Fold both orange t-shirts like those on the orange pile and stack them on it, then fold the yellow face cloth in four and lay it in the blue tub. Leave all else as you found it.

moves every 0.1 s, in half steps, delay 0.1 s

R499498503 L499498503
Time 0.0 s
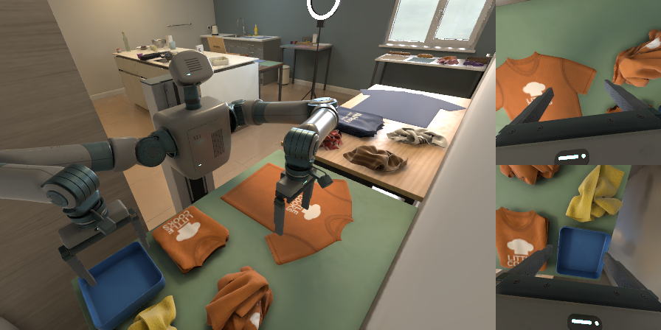C535 R411636336500600500431500428128e330573358 L530636371500600500431500428128e565580448

R499494503 L499496503
R499486503e503490496 L499488503e498490496
R499474503e503478496 L499474503e498478496
R499460503e503462496 L499460503e498462496
R499448503e503452496 L499446503e498452496
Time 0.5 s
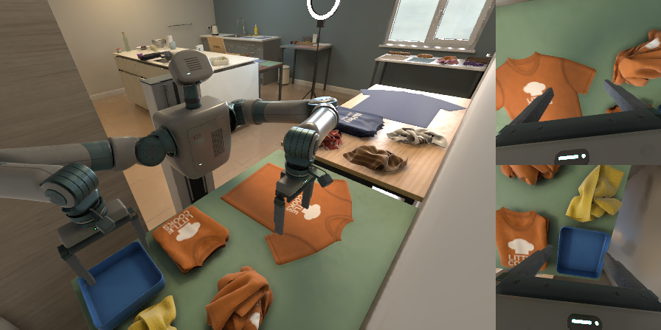C535 R411634336500600500431500428128e330571358 L530634371500600500431500428128e565578448

R499434503e502442499 L501434502e496442497
R499430503e502438499 L501430502e496440497
R499430503e504438498 L500430504e496438497
R499434503e504440498 L500434504e498442496
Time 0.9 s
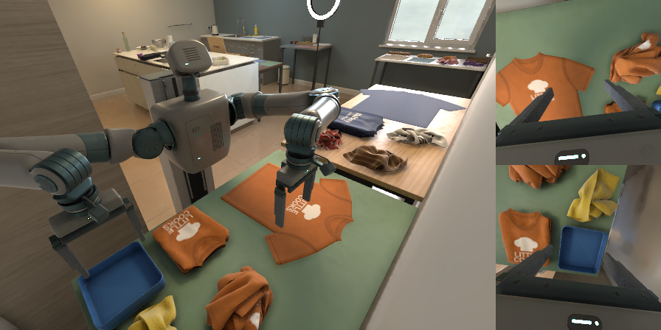C535 R411625336500600500431500428128e330563358 L530625370500600500431500428128e564570448

R499438503e503442496 L500438504e498442496
R500438504e503442496 L499440503e498442496
R500436504e503440496 L499436503e498440496
R500436504e503440496 L499436503e498440496
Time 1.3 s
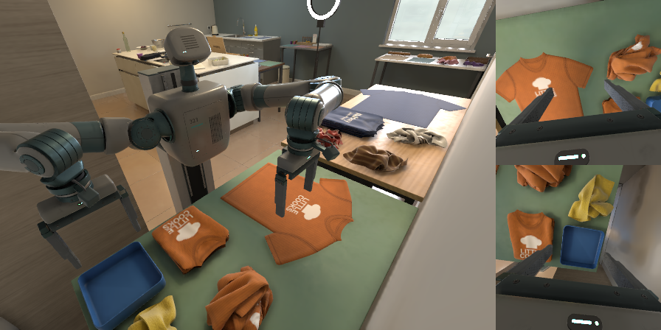C535 R411615336500600500431500428128e330553358 L530615371500600500431500428128e564560448

R499436503e503440496 L499436503e498440496
R499436503e504438498 L499436503e498440496
R499438503e504440498 L499438503e498442496
R499438503e504440498 L499438503e498442496
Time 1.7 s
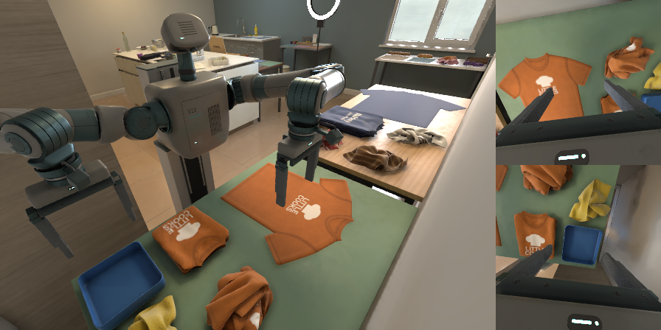C535 R411605336500600500431500428128e330543358 L530605371500600500431500428128e564550448

R499438503e503442496 L500438504e498442496
R499438503e503442496 L500438504e498442496
R499438503e503442496 L500440504e498442496
R499442503e503444496 L499442503e498444496
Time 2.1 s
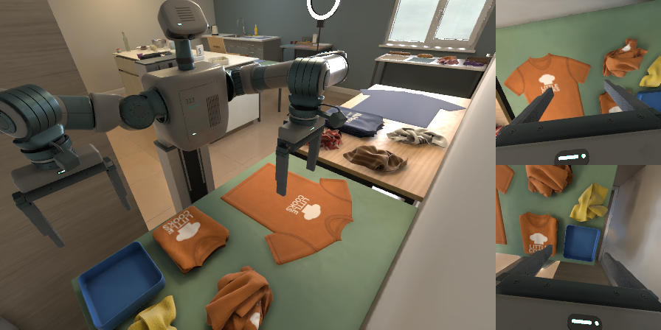C535 R411596336500600500431500428128e330533358 L530596371500600500431500428128e564541448

R500448504e503446496 L501448502e498446496
R500458504e502456495 L499458503e501456497
R500472504e503468496 L499472503
R499484503e503486496
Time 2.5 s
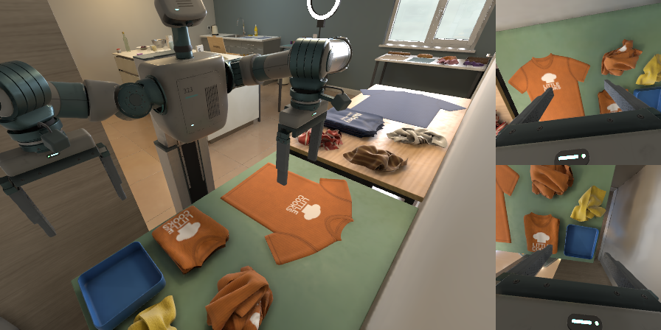C535 R411587336500600500431500428128e330525358 L530587371500600500431500428128e564532448

hold
hold
B500501500
L500496504 B500509500
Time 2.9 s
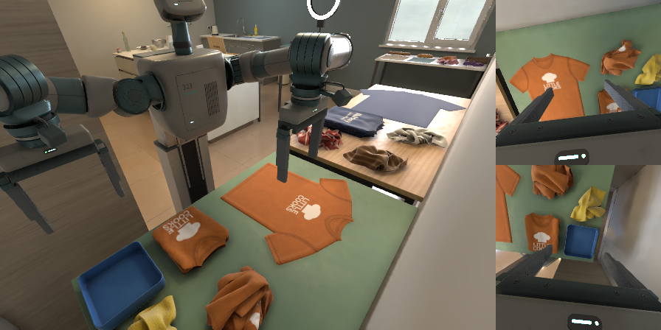C535 R411586336500600500431500428128e330523358 L530586370500600500431500428128e565530448

B500524500
B500540500
B500551500
B500556500
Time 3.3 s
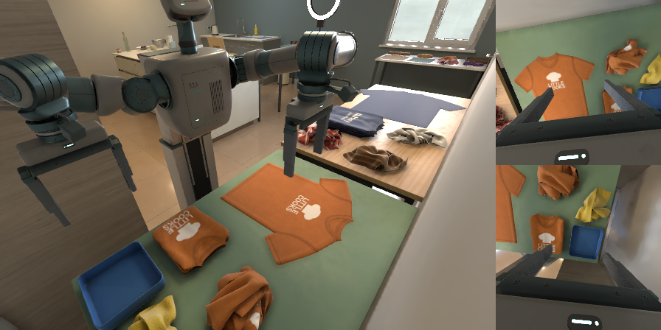C535 R418586343500600501431501428128e335522364 L537586378500600501431501428128e571530454

B500553500
B500543500
B500527500
hold
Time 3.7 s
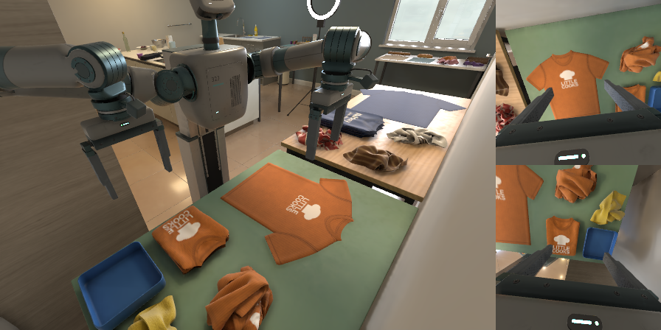C535 R434585359500600500431500428128e350523380 L553586394499600500431500428128e585530469

hold
hold
hold
hold
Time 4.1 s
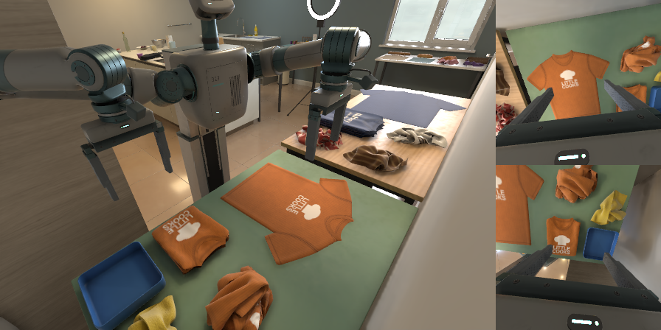C535 R433586358500600501431501428128e352523381 L552586393500600501431501428128e587530471

hold
hold
hold
hold
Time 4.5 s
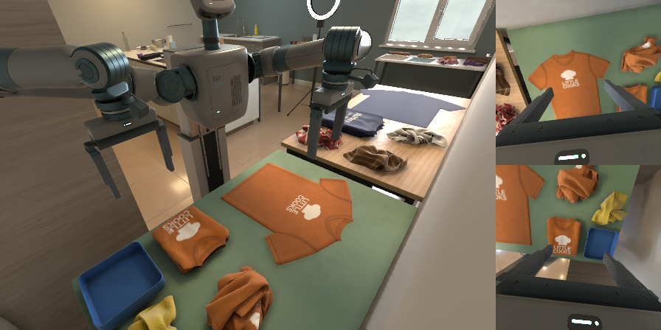C535 R434586359500600500431500428128e352523381 L553586394500600500431500428128e587530471

hold
hold
hold
L519506517500496500460
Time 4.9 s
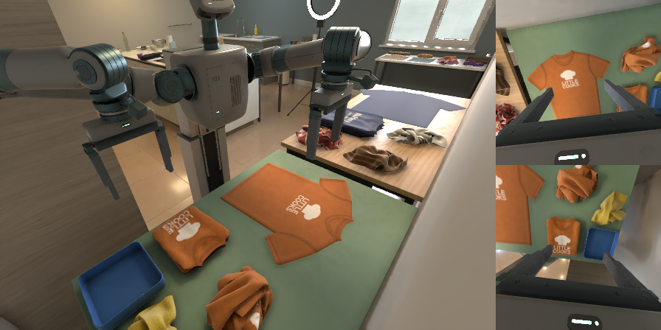C535 R434586359500600500431500428128e352523381 L552586394500600500431500428128e587530471

L540516531500494500460
L566532550500488500460
L586542565500486500460
L597552572500482500460
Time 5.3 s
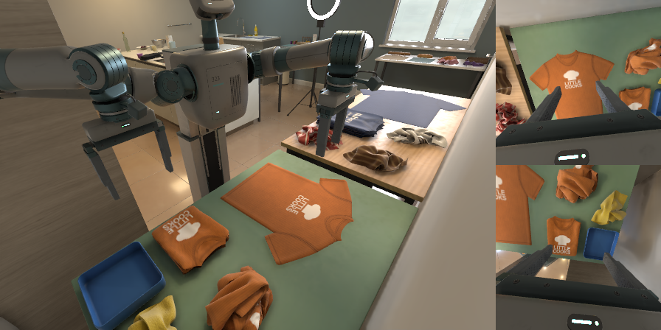C535 R433586359500600500431500428128e352523381 L559589398500600500434500425071e590532475

L597558572500482500490e560536584
L593566570500482500500
L586568565500482500500
L579572561500482500500
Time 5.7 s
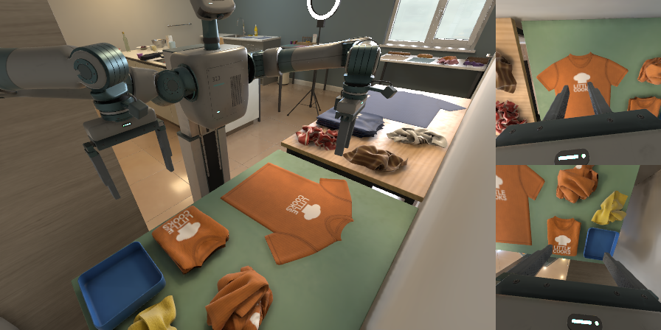C535 R434586359500600500431500428128e352523381 L574598409500600500441500419046e600537488

L575576557500482500500
L568580554500482500500
L564582549500482500500
L556586544500482500500
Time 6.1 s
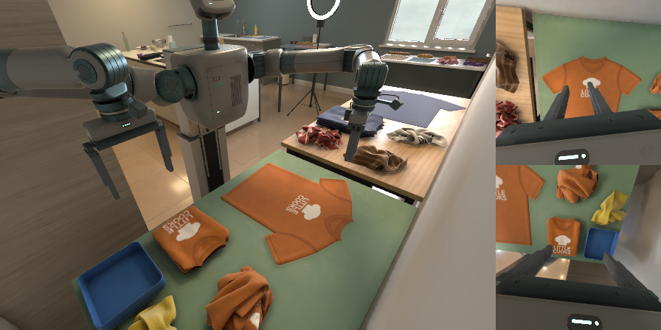C535 R434586359500600500431500428128e352523381 L586611418500600500450500413046e607545499

L552586540500482500500e517542543
L543590536500482500500
L538592532499484498500
L533600527499486498500
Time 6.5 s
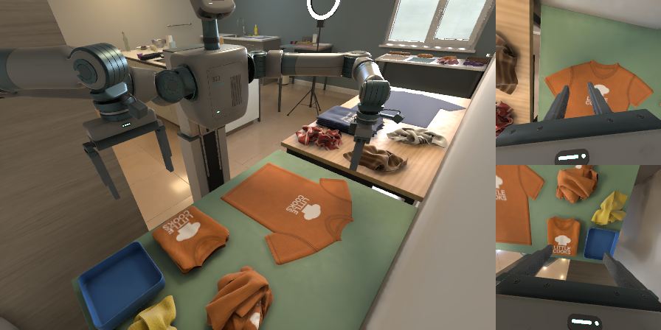C535 R434586359500600500431500428128e352523381 L594625423499600500459500409046e610552506

L530606525499488498500
L526614522500488500500
L522616520500488500500
L516604516500490500500e496556505
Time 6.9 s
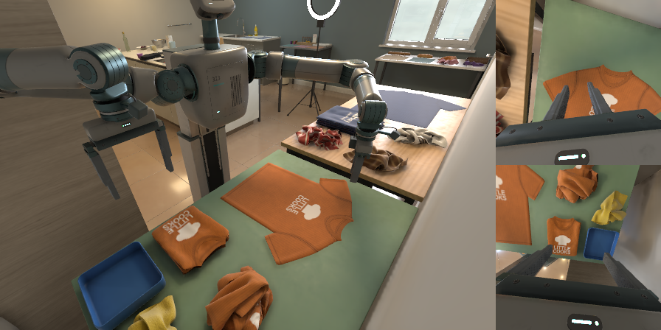C535 R434586359500600500431500428128e352523381 L599642427500600500465500406046e611562510

L511586512499492498500e496544505
L507554508e496528502
Le497516499
L499508503
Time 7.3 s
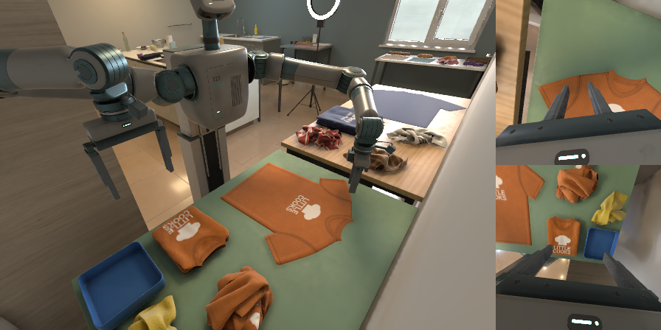C535 R434586359500600500431500428128e352523381 L601655428500600500469500405046e610570511

hold
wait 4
L500496504
hold
hold
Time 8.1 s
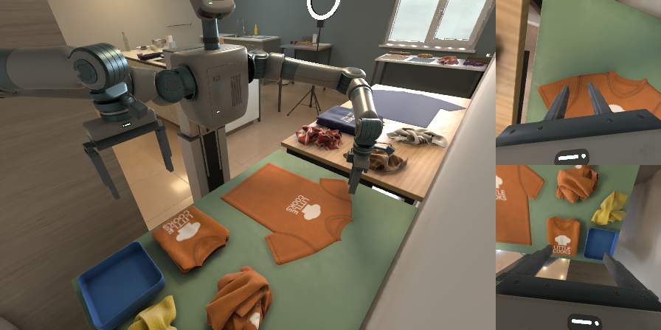C535 R434586359500600500431500428128e352523381 L601656429500600500469500405046e610570511

hold
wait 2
R503500505501502497500
R509504509503504496500
R516508512507508492500
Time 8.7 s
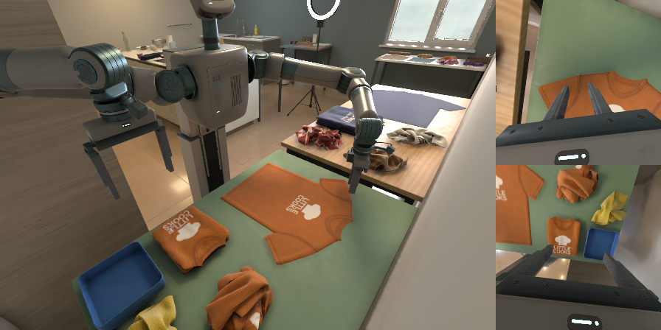C535 R434586359500600501431501428128e352523381 L601656429500600500469500405046e610570511

R525512516509514488500
R535514522514518483500
R547516527516524480500e503524489
R557516533521528477500
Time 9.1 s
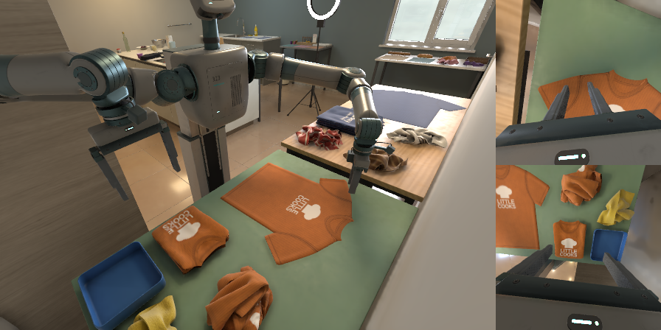C535 R438588361507600506426509434128e351526380 L601656429500600500469500405046e610570511

R565516535527534474500
R574514539533538473500
R583512543538542470500
R593506545543546470500
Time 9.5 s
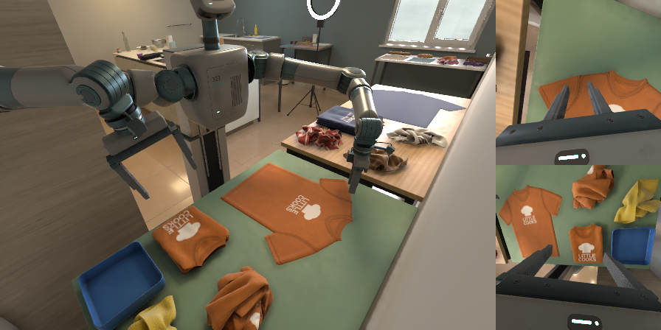C535 R449591366523596518418529451128e351531379 L601656429500600500469500405046e610570511

R601500547549550468500e507568476
R608490548557554471500e514570472
R615482546566558470500e516580471
R619472542572560474500
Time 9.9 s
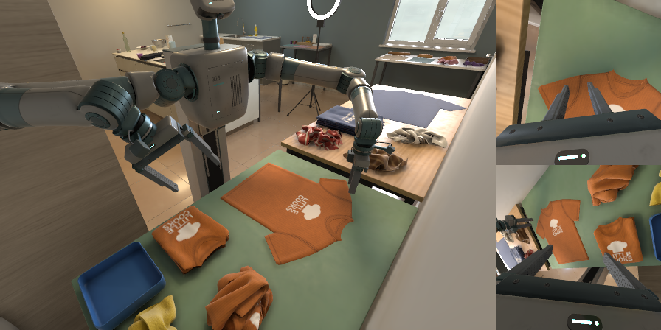C535 R465591373545583533415551486128e352540375 L601656429500600500469500405046e610570512

R623464537580560476500
R625454532587560479500
R625448524595560482500
R627442515604560486500e542580468
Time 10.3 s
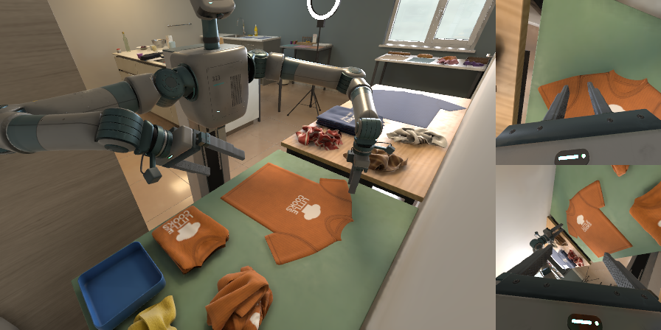C535 R484586379567559545426556537128e356552371 L601656429500600500469500405046e610570511

R625440504612558491500e551582468
R624440493619556496500e557576466
R623444482624552500500e566576466
R622454474628548505500e570572466
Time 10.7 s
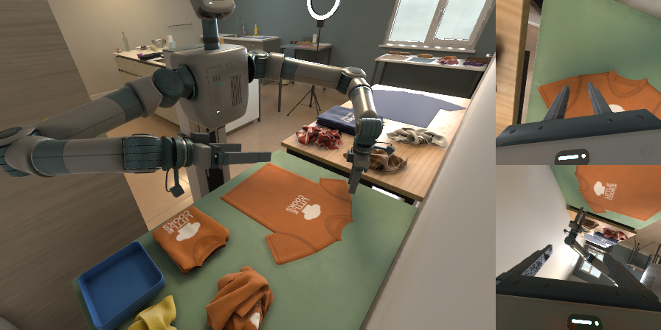C535 R504577379584526547448520583128e363564366 L601656429500600500469500405046e610570512

R622464465633544509500e577574466
R622480460637540513500e585570467
R620494457639536517500e590566469
R620512457640532518500
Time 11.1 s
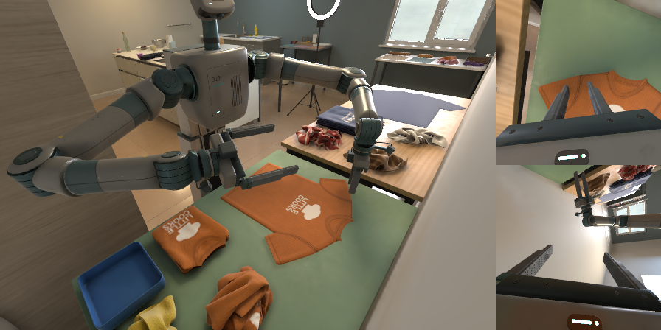C535 R524572373594500535469454583128e374575360 L601656429500600500469500405046e610570512

R619528459641530523500
R618546465640528526500
R613560472637528529500
R605574479636530532500e602528478
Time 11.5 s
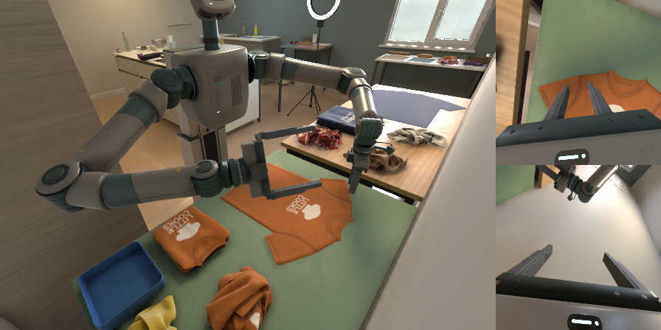C535 R542576366598492516488405529128e389584356 L601656429500600500469500405046e610570512

R593584487636530535500e600516479
R581590494632532537500e597506481
R569594501629536539500e595500482
R554600507624540543500e592492484
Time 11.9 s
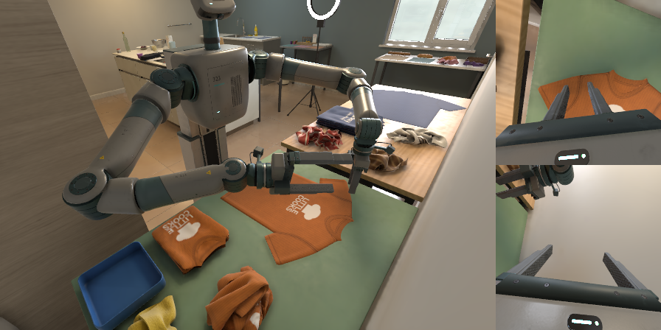C535 R558589364600506498504410456128e404588353 L601656429500600500469500405046e610570512

R536604512619544546500e588486486
R519606514614548549500e582478487
R503608514603550550500e578474489
R488606511595554553500e575474491
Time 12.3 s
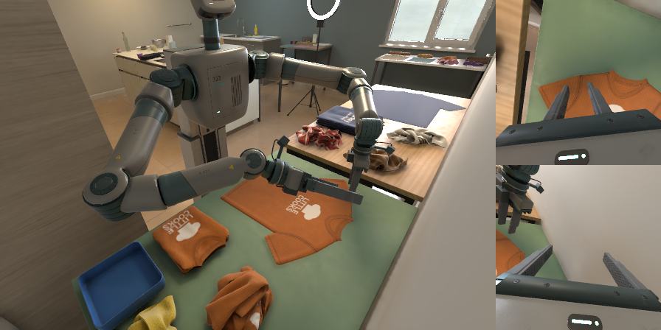C535 R564606365593535488504458409128e418587350 L601656429500600500469500405046e610570512

R475604509585556554500e573470492
R464598506575556557500e570472494
R455590505565556556500e569470496
R447582504557556558500e567470497
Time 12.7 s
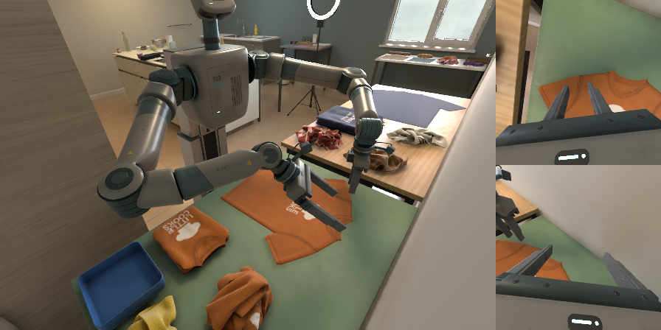C535 R561623366574566486480502402128e428583349 L601656429500600500469500405046e610570512

R443570504549556555500e568468499
R441560505542554555500e566468500
R439548506534550554500
R440536508530546550500
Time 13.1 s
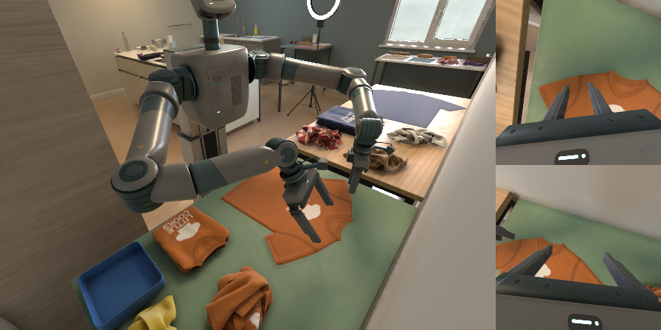C535 R552634366547587489449517416128e437578349 L601656429500600500469500405046e610570512

R442524507526542547500e553478505
R446514509521538543500e549476505
R450508509517534539500e544478505
R456502511514530533500e540482506
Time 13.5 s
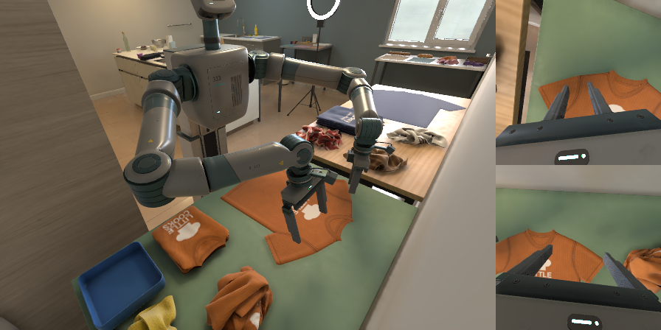C535 R543639367521598494427512433128e445574349 L601656429500600500469500405046e610570512

R462498510509526529500e535486506
R468496508509520525500e530484504
R474494507506516519500e525490504
R481494506505512513500
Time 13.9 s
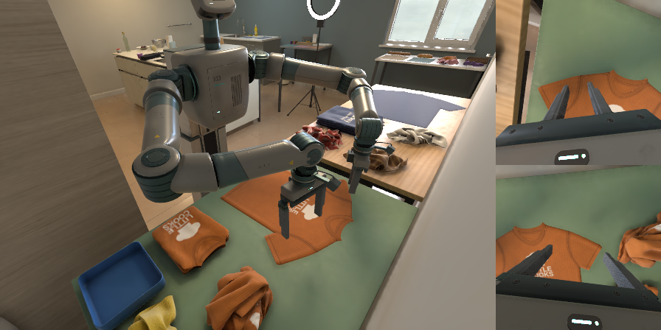C535 R537639368505600498417504444128e450571350 L601656429500600500469500405046e610570512

R487496505503506510500
R493496504
hold
hold
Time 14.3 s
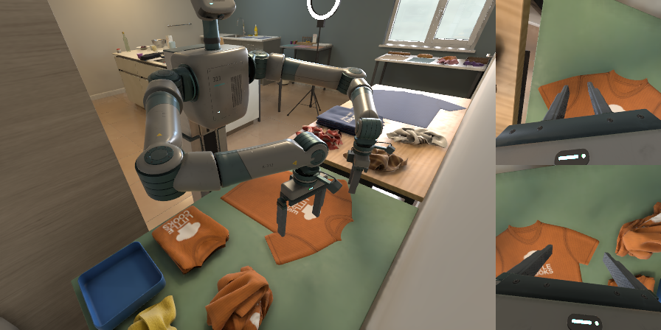C535 R535639369500600500415500448128e452570350 L601656429500600500469500405046e610570512

hold
hold
hold
R496496502
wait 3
R501500502500502500460
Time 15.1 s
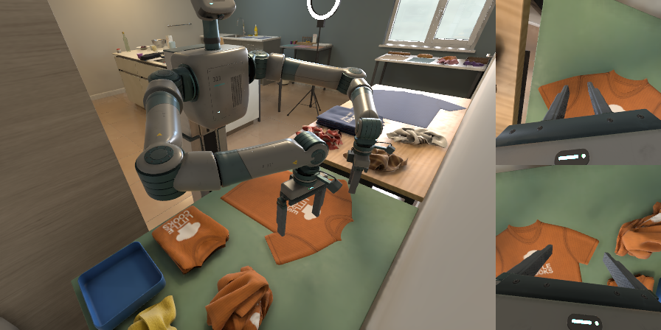C535 R535638369500600500415500448128e452570350 L601656429500600500469500405046e610570512

R513512502500504500460 L498502501
R530530504500506500460 L498508501
R548554503499508498460 L497518499
R559574504499510498461 L499526498498500501500
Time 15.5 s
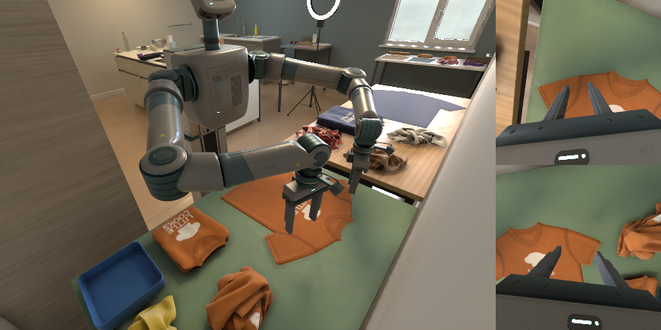C535 R538641369500600500414500449071e454571351 L601657429500600500469500405046e610570512

R561588503499512498500 L499534498
R554594502497514499500 L499540498
R543598504e550550532 L497546499
R533600502499508498500e540550531 L496550502
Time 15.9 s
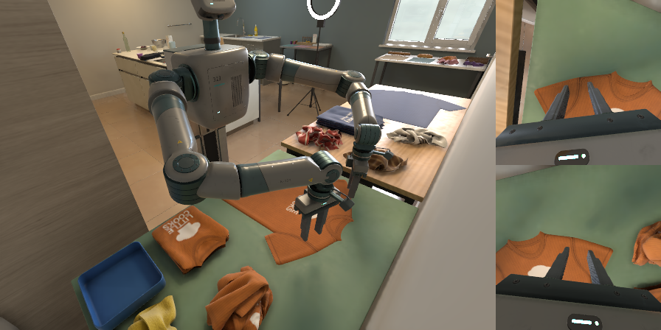C535 R547655369500600500411500455045e462578355 L601662428500600499469499405046e610573511

R522590502499504498500 L498546501
R512576500 L498540501
R505548502 L498528501
hold
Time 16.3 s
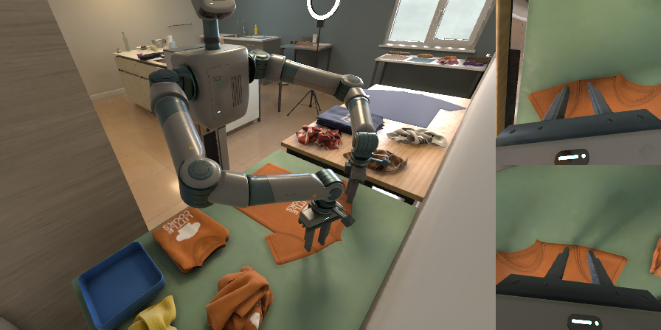C535 R551669369500600500409500458045e467585359 L601670428500600500470499405046e609578510

L498504501500500500500
R498500501
L498498501
hold
hold
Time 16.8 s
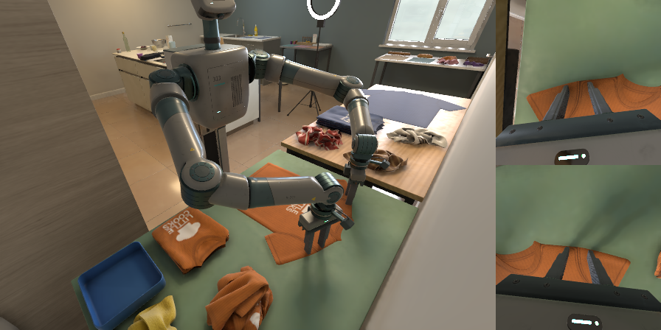C535 R551671369500600500409500458045e468587360 L601671428499600500470499405046e608579510

hold
L497496499
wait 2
R498500501 L498500501
R498502501 L498502501
R498504501 L498506501
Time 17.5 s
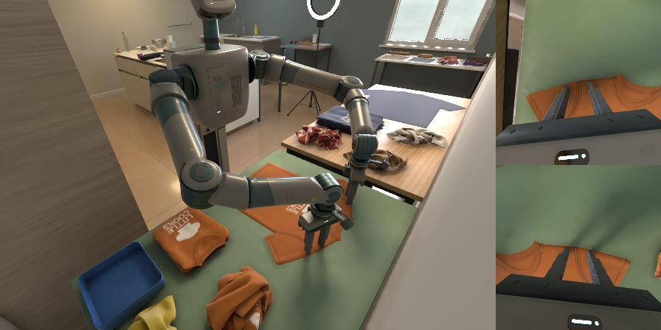C535 R551671369500600500409500458045e468587360 L601671428499600500470499405046e608579510

R498506501 L498508501
R498506501 L498508501
R498508501 L498508501
hold
